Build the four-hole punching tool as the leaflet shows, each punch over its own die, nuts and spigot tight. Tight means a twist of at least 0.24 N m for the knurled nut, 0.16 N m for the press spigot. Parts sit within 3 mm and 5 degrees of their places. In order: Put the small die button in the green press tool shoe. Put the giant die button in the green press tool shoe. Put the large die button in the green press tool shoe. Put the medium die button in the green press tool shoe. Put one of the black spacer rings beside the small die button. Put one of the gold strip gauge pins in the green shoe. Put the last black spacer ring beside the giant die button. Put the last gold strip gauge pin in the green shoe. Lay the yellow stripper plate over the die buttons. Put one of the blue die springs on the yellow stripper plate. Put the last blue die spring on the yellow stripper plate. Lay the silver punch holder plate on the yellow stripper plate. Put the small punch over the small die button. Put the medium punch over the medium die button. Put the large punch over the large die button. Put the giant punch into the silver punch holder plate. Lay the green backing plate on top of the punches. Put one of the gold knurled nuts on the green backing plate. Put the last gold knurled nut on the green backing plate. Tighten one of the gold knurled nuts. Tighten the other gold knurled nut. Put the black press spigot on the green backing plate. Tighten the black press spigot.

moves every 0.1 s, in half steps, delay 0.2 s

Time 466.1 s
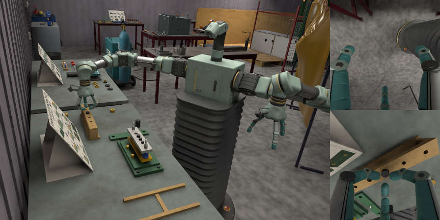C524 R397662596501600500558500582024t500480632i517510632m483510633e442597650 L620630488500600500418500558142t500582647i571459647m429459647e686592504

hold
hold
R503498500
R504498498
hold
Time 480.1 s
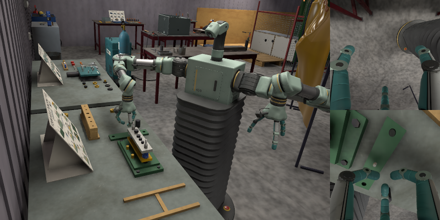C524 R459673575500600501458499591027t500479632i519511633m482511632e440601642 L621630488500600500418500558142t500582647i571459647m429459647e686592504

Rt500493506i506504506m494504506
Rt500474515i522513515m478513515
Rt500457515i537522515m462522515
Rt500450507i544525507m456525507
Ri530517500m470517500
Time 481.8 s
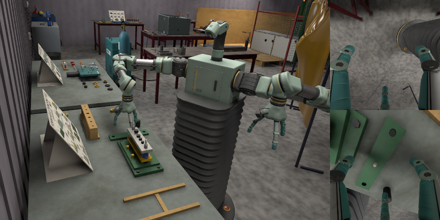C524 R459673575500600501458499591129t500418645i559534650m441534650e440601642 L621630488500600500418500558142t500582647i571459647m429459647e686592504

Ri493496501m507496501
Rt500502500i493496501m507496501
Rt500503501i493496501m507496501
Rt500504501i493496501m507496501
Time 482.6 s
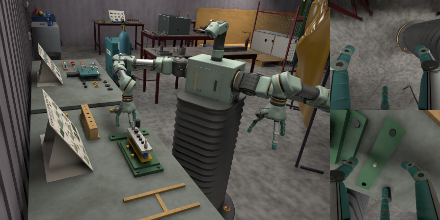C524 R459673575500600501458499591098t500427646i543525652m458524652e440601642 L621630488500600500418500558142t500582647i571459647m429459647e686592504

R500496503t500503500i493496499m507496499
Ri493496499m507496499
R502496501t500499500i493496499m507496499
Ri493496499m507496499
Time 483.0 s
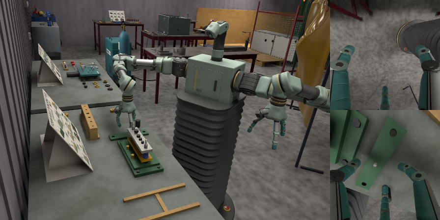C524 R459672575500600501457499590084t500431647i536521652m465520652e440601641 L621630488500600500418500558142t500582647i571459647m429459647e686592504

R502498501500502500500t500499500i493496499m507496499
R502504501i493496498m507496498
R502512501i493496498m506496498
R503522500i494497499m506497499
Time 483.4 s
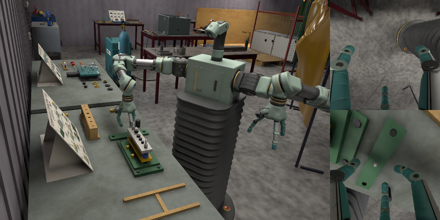C524 R460672575500600501458499591073t500430647i528516651m473516651e440601641 L621630488500600500418500558142t500582647i571459647m429459647e686592504

R506532499499500502500i495497499m505497499
R506536499i496498499m504498499
R504538501i495497499m505497499
R502530501
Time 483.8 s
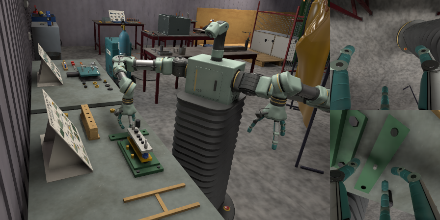C524 R460678575500600501458499591062t500430647i520512649m480512649e440603640 L621630488500600500418500558142t500582647i571459647m429459647e686592504

R499522504i496498499m504498499
R498512503i496498499m504498499
Ri496497499m504497499
Ri496498499m504498499
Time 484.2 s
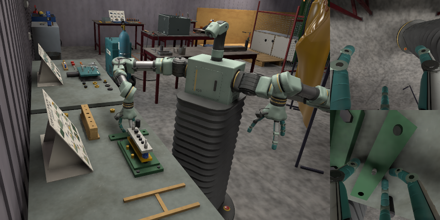C524 R460683575500600501458499591055t500430647i516509648m485509648e440605640 L621630488500600500418500558142t500582647i571459647m429459647e686592504

Ri496498499m504498499
Ri496498499m504498499
Rt500513500i496497500m504497500
Rt500514500i496497500m504497500
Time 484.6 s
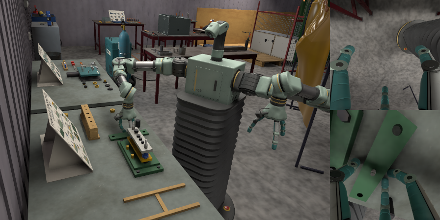C524 R460683575499600500458499591048t500430647i511507647m489506647e440606640 L621630488500600500418500558142t500582647i571459647m429459647e686592504

Rt500513500i496497500m504497500
Rt500504500i495497500m505497500
Rt500511500i492495495m508495495
Rt500525498i479487483m521487483
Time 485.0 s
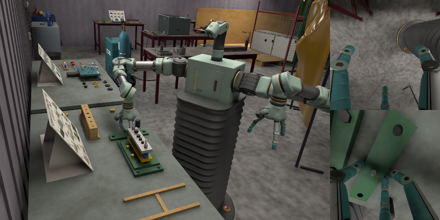C524 R460683575499600500458499591036t500440646i508504648m493504648e440606640 L621630488500600500418500558142t500582647i571459647m429459647e686592504

Rt500538494i468481469m532481469
Rt500541492i467481466m533481466
hold
hold
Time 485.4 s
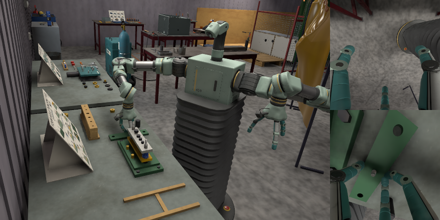C524 R460683575500600500458499591031t500442646i505503646m495503646e440606640 L621630488500600500418500558142t500582647i571459647m429459647e686592504

R500480503
R500460503
R502426501
R503396500
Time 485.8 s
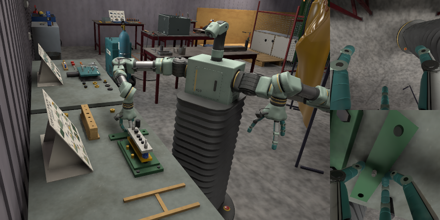C524 R460682575500600501458499591031t500443646i505504646m495504646e440606640 L621630488500600500418500558142t500582647i571459647m429459647e686592504

R506362499e500442510 Le498498499
R506346499e502432504
R506340489e502430491
R508350476498498499500e501434476
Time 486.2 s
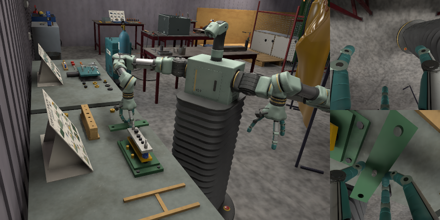C524 R460661575499600501458499591031t500443646i505504646m495504646e440596642 L620630488500600500418500558142t500582647i571459647m429459647e686592504

R513384452498482499500e499448449
R519424434498466499500e499458424
R521460423500450500500e501468413
R519478422498444499500e504474415
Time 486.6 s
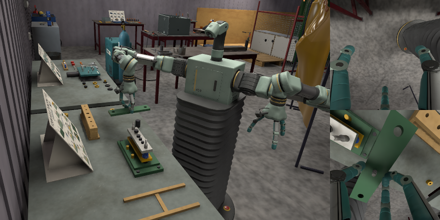C524 R462641568500600501450499586031t500443646i505505646m495504646e440586634 L620630488500600500418500558142t500582647i571459647m429459647e686592504

R517488430498442499500e505482426
R517490440498442499500e506486439
R516492449497440500500e507486448
R517492455496440499500e509488452
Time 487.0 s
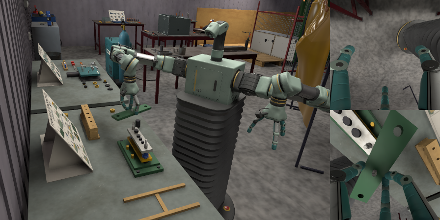C524 R465639555499600502423499564031t500443646i505505646m495504646e441582620 L620630488500600500418500558142t500582647i571459647m429459647e686592504

R515492456497440498500e509488454
R515492454498442499500e511488453
R515490454498442499500e513488450
R516490452497442498500e514490448
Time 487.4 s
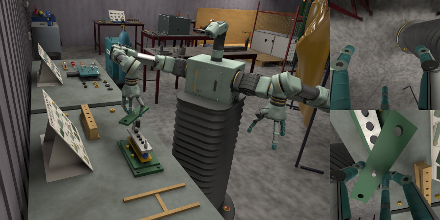C524 R467639546499600501405499531031t500443646i505505646m495504646e442580612 L621630488500600500418500558142t500582647i571459647m429459647e686592504

R517490450498442496500e516490449
R520490447498442496500
R524492438498440499500
R528490426498442499500
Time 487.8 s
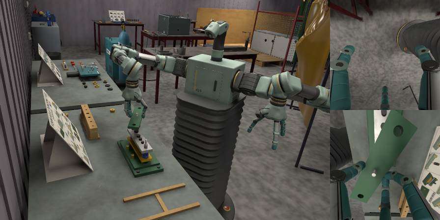C524 R470639537500600500400500495031t500443646i505505646m495504646e445578603 L621630488500600500418500558142t500582647i571459647m429459647e686592504

R528492416498448499500
R525496416500458497500
R519504434500472497500
R511508458
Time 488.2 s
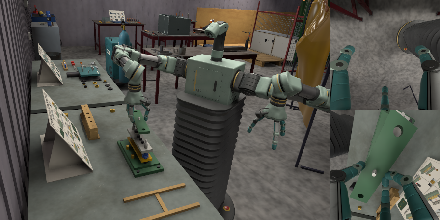C524 R475639522500600500407500463031t500443646i505504646m495504646e451577589 L621630488500600500418500558142t500582647i571459647m429459647e686592504

R506506482
hold
hold
hold
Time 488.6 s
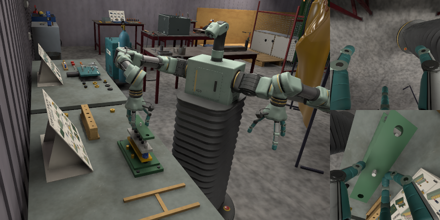C524 R476642516500600500409500458031t500443646i505505646m495504646e453578583 L621630488500600500418500558142t500582647i571459647m429459647e686592504

hold
R496496505
R494502505500500497500
R491506508498502496500
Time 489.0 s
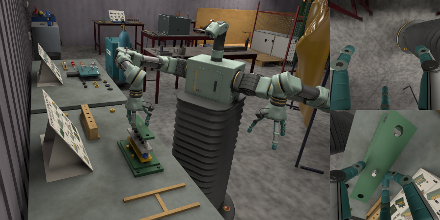C524 R476642516500600499409500458031t500443646i505505646m495504646e453578583 L621630488500600500418500558142t500582647i571459647m429459647e686592504

R491506508
R494508508
R496514505
R498526506
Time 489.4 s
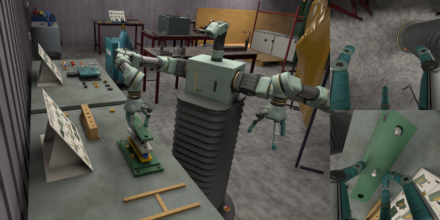C524 R475645517501600498409501459031t500443646i505505646m495504646e452580585 L621630488500600500418500558142t500582647i571459647m429459647e686592504

R500534507
R501532506
R502524504
R502512504
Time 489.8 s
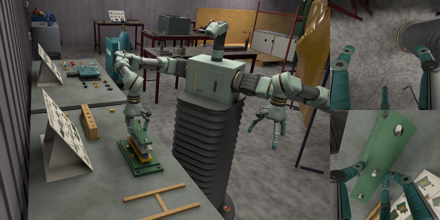C524 R474651517501600498409501459031t500443646i505505646m495504646e451584585 L621630488500600500418500558142t500582647i571459647m429459647e686592504

hold
hold
hold
hold
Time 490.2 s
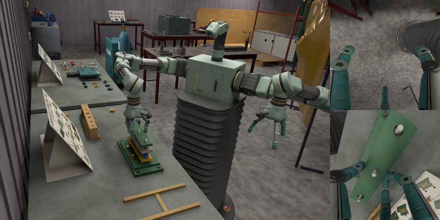C524 R475652517502600498409501459031t500443646i505505646m496505646e451585585 L621630488500600500418500558142t500582647i571459647m429459647e686592504

hold
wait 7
R500498507 L491490506t500492500i493504500m507504500
R499486504 L477484510t500488500i489506500m511506500
R499464504 L446486519500498500500t500489500i490506500m510506500
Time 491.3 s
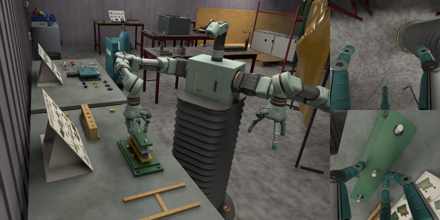C524 R475652517502600498409501459031t500443646i505505646m496505646e451585584 L621630488500600500418500558142t500582647i571459647m429459647e686592504

R500440507 L414494531500494500500t500491500i491505500m509505500
R495420524 L388504538500488500500t500494500i490506500m510506500
R486418545 L379508541500484500500t500495500i490506500m510506500
R472440577 L375512543500480500500t500495500i491506500m509506500
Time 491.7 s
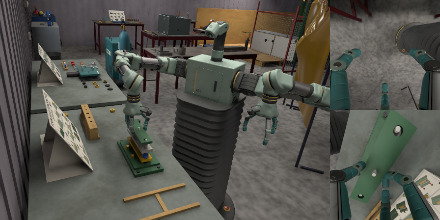C524 R474645517502600498409501459031t500443646i505505646m496505646e452580586 L607629491500600500416500555114t500566647i556468647m444468647e676585495

R462470604t500526492i464485468m535485469 L373510545499476502500t500493500i490506500m510506500
R458502616500500500500t500510496i465493473m534493473 L372510546500474503500t500492500i490506500m510505500
R500498500t500493506i499512506m501513506 L502496501500500500500t500492500i490505499m510505499
Rt500493506 L549494485t500492500i490506494m510506494
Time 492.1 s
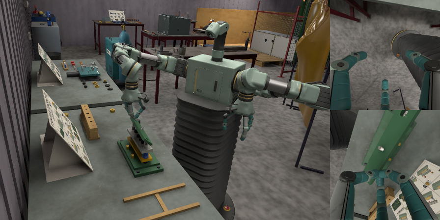C524 R469637533502600498409500459014t500478640i505489642m496489642e446576601 L585631499501600500410501543091t500558647i544475647m456475647e652580482

R528492446t500495505 Lt500491500i489506490m510506490
Rt500501502 Lt500491499i489506487m511507487
Rt500504500i497501499m503501499 Lt500489495i490505491m510506491
Rt500505500 Lt500488490i492505495m509505495
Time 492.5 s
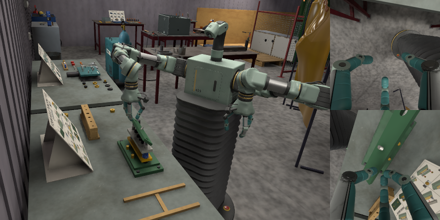C524 R471637527501600498409500459011t500472647i507502648m494502648e448575596 L592631496501600500412500547062t500548647i530483637m470483637e660581485

Rt500505500 Lt500488488i497502499m503501499
Rt500505500 Lt500488491i497502500m503502500
Rt500505500 Lt500491495i498501500
Rt500505500 Lt500493498
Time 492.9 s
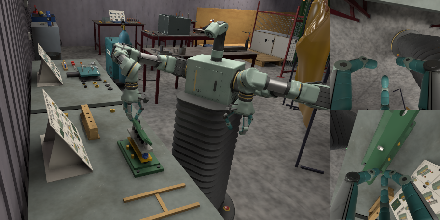C524 R470637527502600498409501459007t500479646i507502648m494502648e448576596 L591630497501600500412501547041t500532635i523487633m477486633e659581485

Rt500505500 Lt500503502i495503497m505503497
Rt500505500 Lt500508503i499500500m501500500
Rt500502500i499501499m501501499 Lt500500499i501500500
Rt500484500i503504499m496504499 Lt500494498i502499501
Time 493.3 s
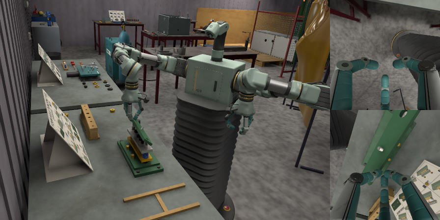C524 R471637527501600498409500459003t500485646i507502648m494502648e448576595 L591630496501600500412501547035t500531635i520489631m480489632e660581485

Rt500477504
Rt500473504
Rt500471502i502501500 Lm499500500
Rt500475498
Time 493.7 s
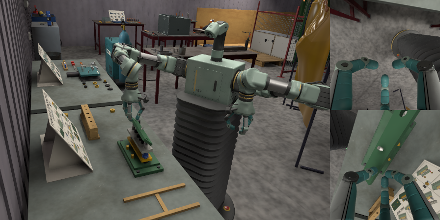C524 R471637527501600498409500459022t500464650i509505647m490505646e448576595 L591630497501600500412501547034t500525633i521488632m479488633e659581485

Rt500478496
Rt500487497
hold
hold
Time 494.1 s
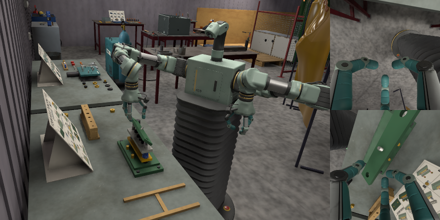C524 R471637527501600498409500459043t500435647i510506647m490506647e448576595 L591630497501600500412501547034t500525633i521488632m478488633e659581485

R511498498497500508500
R519498494495500516500
R526496492491502526500
R526496492490502530500
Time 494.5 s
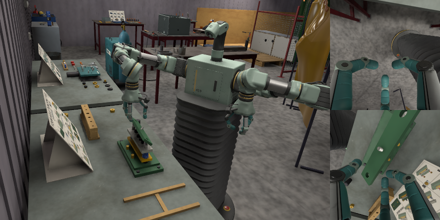C524 R472637526497600497409496459044t500433647i510506647m490506647e449575594 L591630497501600500412501547034t500525633i521488632m478488633e659581485

R523498492489502532500
R522500491487500533500
R519500494487502533500
R519500494487502533500
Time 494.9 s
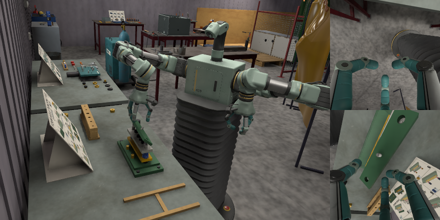C524 R475637524478597490411476461044t500433647i510506647m490506647e452571590 L591630497501600500412501547034t500525633i521488632m478488633e659581485

R519500494487502533500
R520500493489500532500
R522500494489500532500
R522500494489502532500
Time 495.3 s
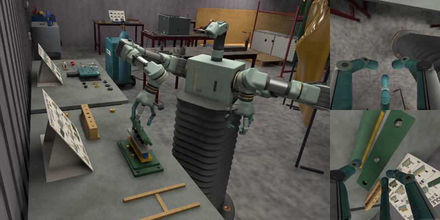C524 R478638522459590484418456464044t500433647i510506647m490506647e457567583 L591630497501600500412501547034t500525633i521488632m478488633e659581485

R520500493488502529500
R519498492489500524500
R514498495494500515500
R506498499497500508500
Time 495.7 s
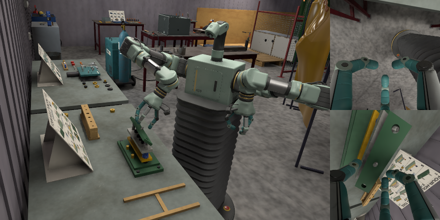C524 R482638520444580478427440468044t500433647i510506647m490506647e465563575 L591630496501600500412501547034t500525633i521488632m478488633e659581485

R500498503
hold
hold
hold
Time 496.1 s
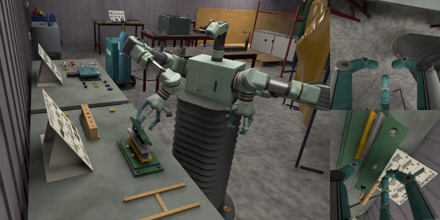C524 R482638520441577477429437469044t500433647i510506647m490506647e467563573 L591630496501600500412501547034t500525633i521488632m478488633e659581485

hold
Rt500492500
hold
hold
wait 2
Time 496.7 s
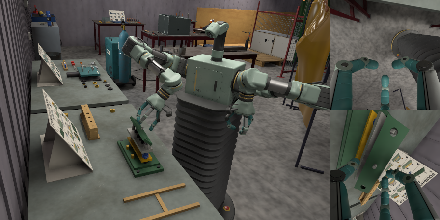C524 R482638520441577477429437469049t500426647i510506647m490506647e467563573 L591630496501600500412501547034t500525633i521488632m478488633e659581485

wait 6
R499498504
hold
hold
R496504502499500502500
R493510502498500506500
R489516502497500508500
R489518502496500509500
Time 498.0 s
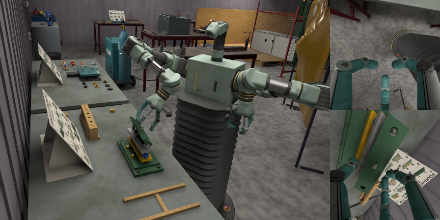C524 R482639520440577477430436469049t500425647i510506647m490506647e467563573 L591630497501600500412501547034t500525633i521488632m478488633e659581485

R486518502497500508500
R484518501
R483516500
R486512499
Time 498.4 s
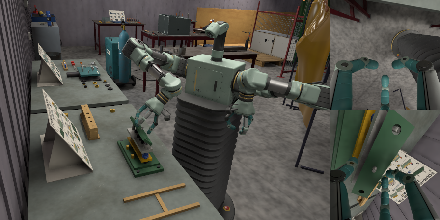C524 R479642520437573476433432470049t500425647i510506647m490506647e467565571 L591630496501600500412501547034t500525633i521488632m478488633e659581485

R489508502
hold
hold
R500496503
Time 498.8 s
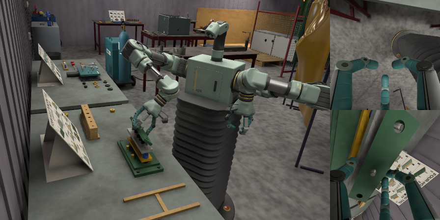C524 R477644519437573476433432470049t500425647i510506647m490506647e466566571 L591630496501600500412501547034t500525633i521488632m478488633e659581485

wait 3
R503498502
R507496500
R508496499
R507496498
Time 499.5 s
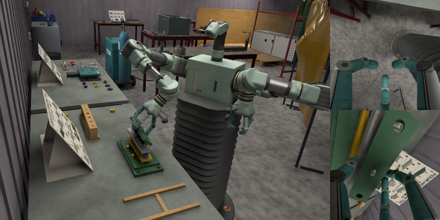C524 R478644519436573476433432470049t500425647i510506647m490506647e467566571 L591630496501600500412501547034t500525633i521488632m478488633e659581485

hold
hold
hold
Rt500510500i496498500m504498500
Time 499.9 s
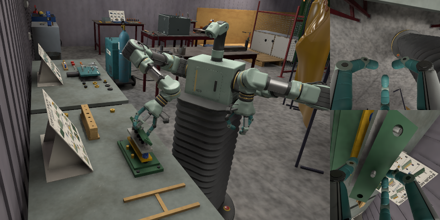C524 R479644518436573476433432470049t500425647i510506647m490506647e467566570 L591630496501600500412501547034t500525633i521488632m478488633e659581485

Rt500515500i495498500
Rt500514500i495497500m505497500
Rt500511500i495497500m503498500
Rt500504500i498498499m502499499
Rt500517499i484490488m516491489
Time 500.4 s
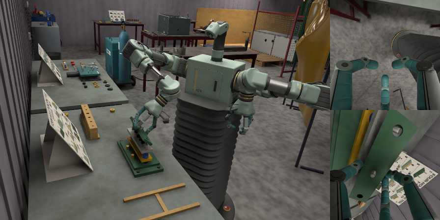C524 R479644518436573476433432470036t500439647i507505648m493505647e467566570 L591630496501600500412501547034t500525633i521488632m478488633e659581485

Rt500530496i471483474m528483475
Rt500540492i464479463m535479464
Ri466479464
Rt500539492i465479464m535479465
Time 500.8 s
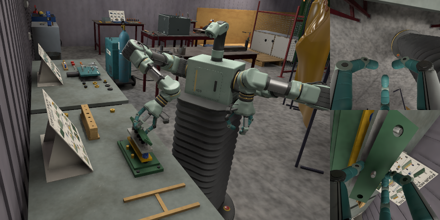C524 R479644518437573476433432470031t500442646i504504646m495504646e467566570 L591630496501600500412501547034t500525633i521488632m478488633e659581485

Rt500539492
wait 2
R502492504
R504488505
R505484506
R506480505
R508476503
R508474503
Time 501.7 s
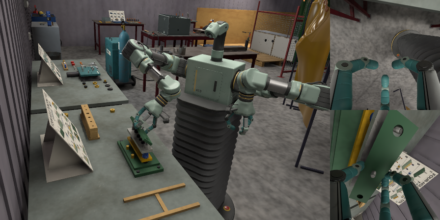C524 R479643518436573476433432470030t500442646i504503646m495503646e468565570 L591631496501600500412501547034t500525633i521488632m478488633e659581485

R508468506
R508468509e498494506
R508472509e499496504
R507476508e496498505
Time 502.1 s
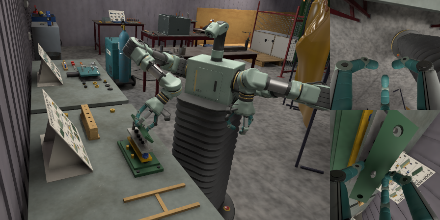C524 R480639519436573476433432470030t500442646i504503646m495503646e468563571 L591630496501600500412501547034t500525633i521488632m478488633e660581485

R504480505503500492500e492498511
R500482503506500482500e483504520
R496486502510500473500
R494486501513498467500
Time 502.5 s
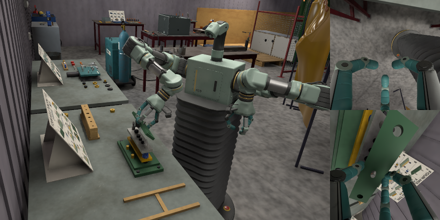C524 R481637519439576477431435469030t500442646i504503646m495503646e467563573 L591631496501600500412501547034t500525633i521488632m478488633e660581485

R493484500513498462500
R493482500515498461500
R493482500516498459500
R494484501516498459500
